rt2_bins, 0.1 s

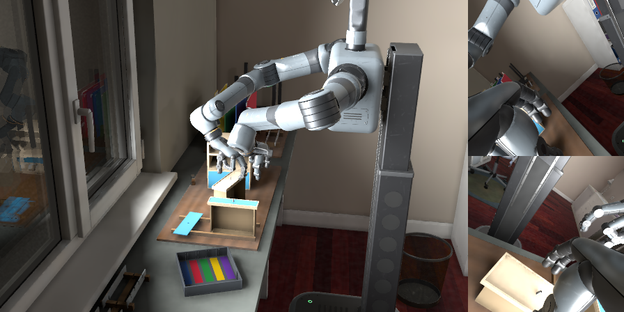R 451 70 153, 0 0 -100, -95 31 0, 72, tips 17 3 124, 28 91 125, 6 91 125, -13 40 66. L 329 159 211, -5 -26 -96, 17 95 -26, 50, tips 16 -14 124, 27 -80 125, 6 -80 125, -13 -40 67. Base. Camera 99 1905 967, 17 -91 -37, -98 -18 1

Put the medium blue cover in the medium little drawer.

0 126 123 139 129 132 113 66 128 128 128 128 128 128 128 128 128 128 128 128 128 128 128 128 128 128 117 128 128 128 128 128 128 128 128 128 128 128 128 128 128 128
